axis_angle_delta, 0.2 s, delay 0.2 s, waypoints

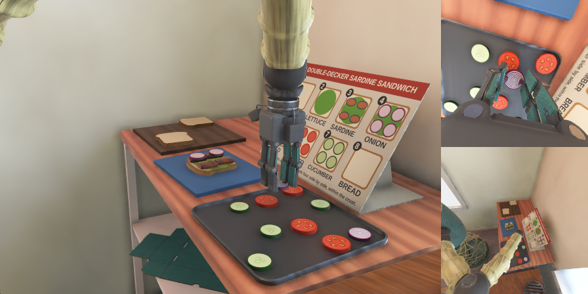R 652 -407 68, 0 0 -100, 96 -27 0, 37. Base. Camera 39 -897 394, 64 70 -32, 74 -67 0

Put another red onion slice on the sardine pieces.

position: 2.3 9.5 1.3; rotation: 0.11 -0.14 -0.98 0.8; gripper: 3.7
